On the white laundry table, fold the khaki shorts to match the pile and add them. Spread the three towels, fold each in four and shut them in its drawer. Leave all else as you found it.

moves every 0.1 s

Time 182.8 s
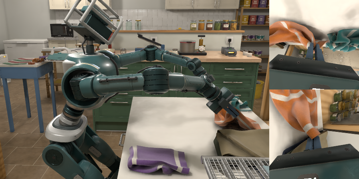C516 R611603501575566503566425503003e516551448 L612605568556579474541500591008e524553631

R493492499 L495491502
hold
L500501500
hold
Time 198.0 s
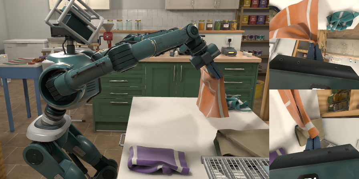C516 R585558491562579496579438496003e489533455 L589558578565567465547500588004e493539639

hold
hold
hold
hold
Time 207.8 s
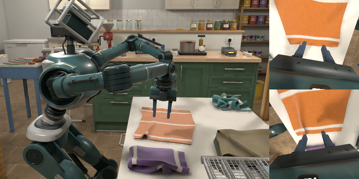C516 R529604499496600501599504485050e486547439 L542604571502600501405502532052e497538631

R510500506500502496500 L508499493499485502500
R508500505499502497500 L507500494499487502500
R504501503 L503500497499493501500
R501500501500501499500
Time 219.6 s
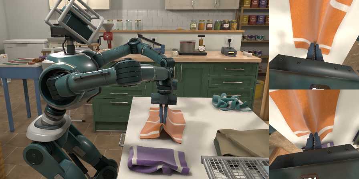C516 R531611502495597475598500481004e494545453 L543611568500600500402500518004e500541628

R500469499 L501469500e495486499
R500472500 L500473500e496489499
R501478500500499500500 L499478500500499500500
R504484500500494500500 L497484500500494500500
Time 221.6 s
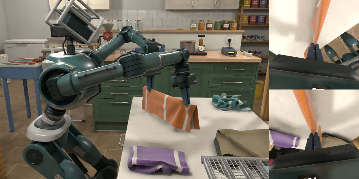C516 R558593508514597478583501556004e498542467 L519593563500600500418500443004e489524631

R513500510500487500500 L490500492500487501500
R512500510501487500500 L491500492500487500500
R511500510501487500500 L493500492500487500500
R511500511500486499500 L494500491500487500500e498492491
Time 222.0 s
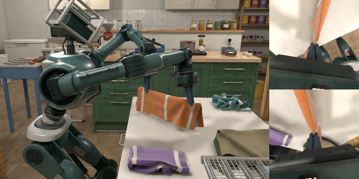C516 R564593513518597482570500572004e499544472 L515593560500600500431500428004e489522628

R510500512500486499500 L495500491500487500500e498491490
R509500511500487500500 L495500491500487500500
R510500512500487500500 L495500490500487500500
R510501513500487500500 L495500489500487500500
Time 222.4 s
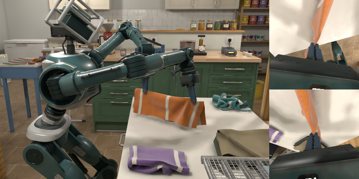C516 R568593518522597486554500584004e500545477 L513593555500600500446500416004e489518624

R509501514500487500500 L496500488500487500500
R508501514500487500500 L496501488500487500500
R508501515500487500500 L496501488500486500500
R507501516500487500500 L496501488500486500500
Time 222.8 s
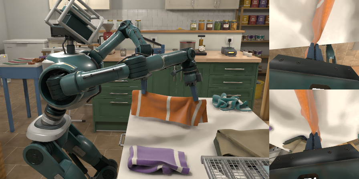C516 R572593524524597490536501593004e501547483 L511593550500600500464500407004e489516618

R507501516500487500500 L496501487499487500500e498493485
R507501516500487499500 L497501486499487500500
R506501517501487499500 L498501486500487500500
R506501518501487500500 L498501485500487500500
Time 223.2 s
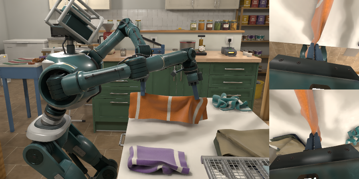C516 R575594531526597495517500598004e501548489 L510594544500600500483500401004e488514612

R505501517500488500500 L499501486500488500500
R502500510500492500500 L499500492500493500500
R501500503500497500500 L500500497
hold
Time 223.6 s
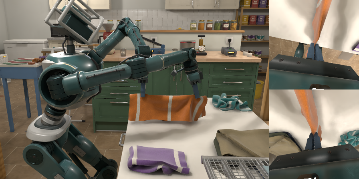C516 R576594536526597499505500600004e501550494 L509594540500600500494500400004e488513607

L500500500500499500500
hold
hold
hold
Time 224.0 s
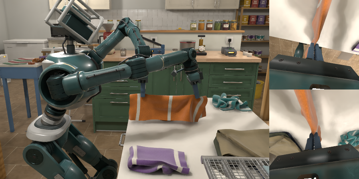C516 R576594536526597499506500600004e501550494 L509594540500600500495500400004e488513607

hold
hold
hold
hold
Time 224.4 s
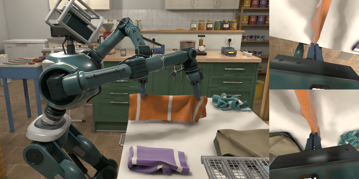C516 R576594536526597499506500600004e501550494 L509594540500600500495500400004e488513607

hold
hold
hold
hold
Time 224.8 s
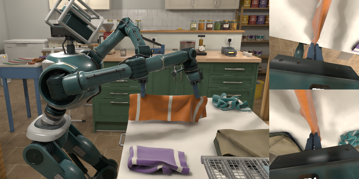C516 R576594536526597499506500600004e501550494 L509594540500600500495500400004e488513607

hold
hold
hold
hold
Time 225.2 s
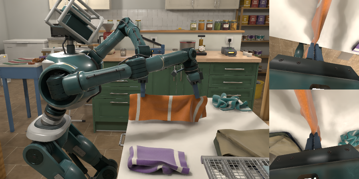C516 R576594536526597499506500600004e501550494 L509594540500600500495500400004e488513607

hold
hold
hold
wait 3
R501500500499500496500
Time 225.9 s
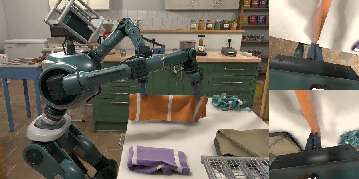C516 R576594536526597499506500600004e501550494 L509594540500600500495500400004e488513607

R502500500499500492500
R502500500500499491500 L500500500
R502500500500499491500
R502499499500499491500
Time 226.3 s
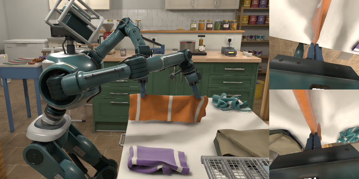C516 R577594536538592498506500600004e501548487 L509594540500600500495500400004e488513607

R502499499500500491500
R502500500500500491500
R501500501499499492500
R501500500e498495496
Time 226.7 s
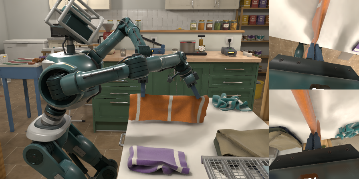C516 R578594536550586497505500600004e501546481 L509594540500600500495500400004e488513607

R501500500500500498500 L500500500
R500500500
hold
L500500500
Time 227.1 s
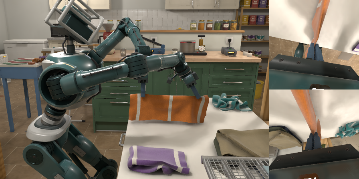C516 R578594536552586497506500600004e501545481 L510594540500600500495500400004e488513607

hold
hold
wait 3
R501505497501500500500 L501504496501500500500
R502509493503500499500 L502509493503500500500
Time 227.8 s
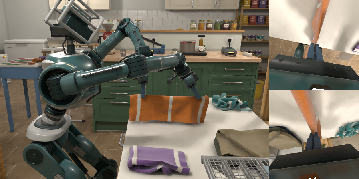C516 R578595536552586497506500600004e501546480 L510595539500600500495500400004e489513606

R502511490504499499500 L502511491504500500500
R501509490504499499500 L501509490503499500500
R501508490503500499500 L500508490503499500500
R501508489503500499500 L500508489504500499500e500502479
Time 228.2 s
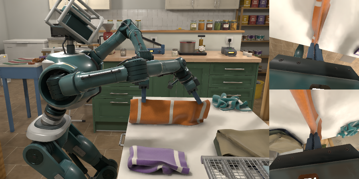C516 R579600531553585502506494600004e501548474 L510599534500600506495506400004e491515599

R500508487504500500500 L500507487504500499500e500502478
R499507486504500500500 L500506487503500500500e501503479
R500506486503500500500 L500507487503500500500
R500507487503500500500 L500507486504500500500
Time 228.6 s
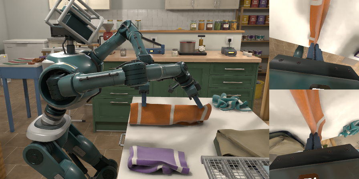C516 R579603524553584507506489599004e499550466 L510603529501599512494512401004e491517589

R500508486504500500500 L500507486504500500500
R500508486504500500500 L500508487503499499500
R499509487504500500500 L499510487503499499500e504511483
R499510488 L499511487503500500500e507516485
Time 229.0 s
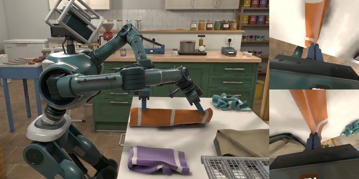C516 R578606518554584511506483598004e498553459 L510606522501599517495517402004e493521581

R500512487503500500500 L500512487503500500500e506516485
R500513488503500500500 L500513487503500500500e506517485
R499513487503500500500 L499513487503500500500e507520486
R499514487503499500500 L499514488503500499500e507522487
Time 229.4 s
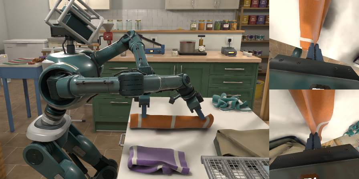C516 R578612513554583514506479598004e496556454 L510612517501598521495521402004e496529574

R500515487503499500500 L499514487503500499500e506523487
R500514488503500499500 L500514487503500500500e506524487
R499513488503500499500 L499513488503500500500e504522486
R499513487503500500500 L499513488503500500500e503523487
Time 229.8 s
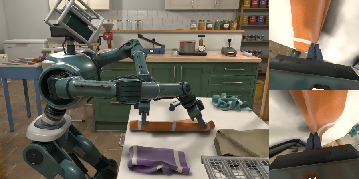C516 R578618507554582518505475597004e494560448 L510618511501597525495525403004e498539568

R499512487503500500500 L499512487503500499500e501523485
R499512488504500500500 L499512487503500499500e499522484
R499511487504500500500 L499511487503501500500e499525485
R500509488504500500500 L499509487503501500500e501533489
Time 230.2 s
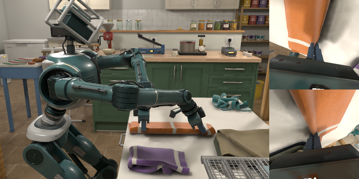C516 R578623502554581522505471596004e491563443 L509623506501596529495529404004e498550562

R500506493 L500506493e502525493
Le501510498
L500500500501500500500
hold
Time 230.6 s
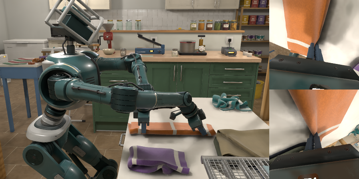C516 R578624500554581523505469595004e490565442 L509624504502595530495530405004e499556560

hold
hold
R500501500498500500510 L500500500499500500510
R500500499497500500512 L500500499498500500512
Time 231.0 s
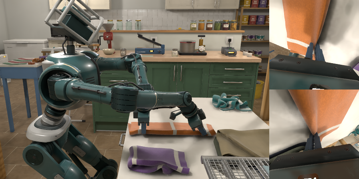C516 R578624500555581522505470595004e491564442 L509624504502595530495530405010e499556561

R500500499497500500500 L500500499497500500500
R500500498497500501520 L499500499497500500508
R500499499497500501500 L500499499497500500500
R500498499497500500520 L500498499497500500504
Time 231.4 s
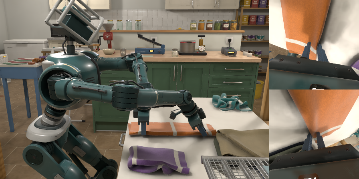C516 R578624500554582519505474597018e491563443 L509624504502597526495526404024e500556563

R500496498496500500500 L500496498496500500500
R500494498496500500506 L500494497495500500505
R500491498496500500500 L500491498496500501500
R500487498495500500503 L500488498496500501503
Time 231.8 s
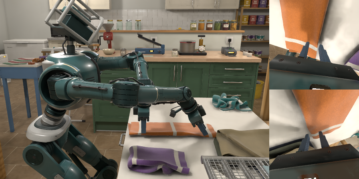C516 R578621499554583514506480598033e492561444 L509621503501598520494520402033e501554566

R500483500494500502500 L500483499494500500500
R500480502494499504503 L500480501493500500500
R501479502494499505500 L500479503493500501500
R501481502494501505500 L500481503494501501504
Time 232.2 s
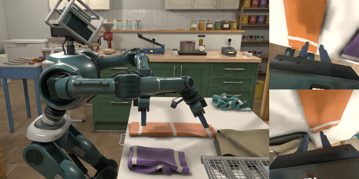C516 R578612499549587505506491599039e493556448 L509612503501600509494509401040e503550572

R499486501499506506500 L501487505495506500500
R498492500505510506500 L502493506496511500500
R497496500508512506500 L504495508496514500500
R495496499509513506504 L505496510496514500500
